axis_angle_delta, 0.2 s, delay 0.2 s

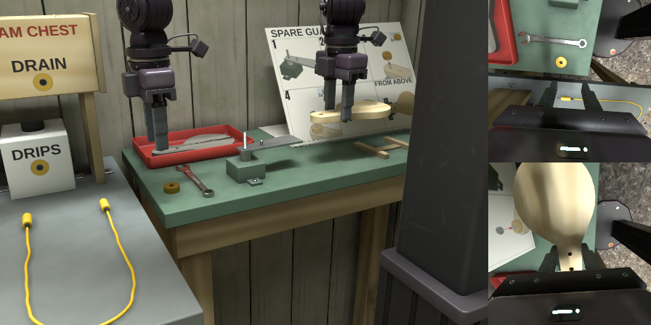R 362 -153 109, 0 0 -100, -100 -5 0, 44. L 331 234 112, -1 0 -100, -100 -3 1, 46. Base. Camera -378 377 330, 86 -37 -35, -40 -92 -2

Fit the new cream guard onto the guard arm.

right position: 0.2 10.1 1.2; rotation: -0.41 0.08 -0.91 0.7; gripper: 3.4
left position: 0.0 0.1 0.0
base: 0.0 0.0 0.0
